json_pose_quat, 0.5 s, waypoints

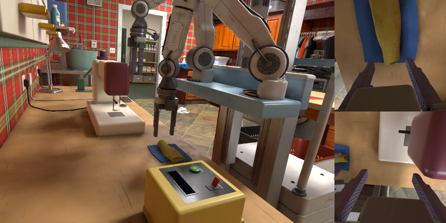R 560 -238 275, 0 0 -100, 0 -100 0, 80. L 503 -36 63, 0 0 -100, 100 0 0, 56. Camera 841 669 344, -43 -87 -24, -90 42 8
{"right": {"position": [0.560, -0.238, 0.275], "rotation": [0.000, 1.000, 0.000, 0.000], "gripper": 0.080}, "left": {"position": [0.503, -0.036, 0.063], "rotation": [0.000, -0.707, -0.707, 0.003], "gripper": 0.056}}

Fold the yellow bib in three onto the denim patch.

{"left": {"position": [0.503, -0.035, 0.056], "rotation": [0.000, -0.709, -0.706, 0.001], "gripper": 0.009}}
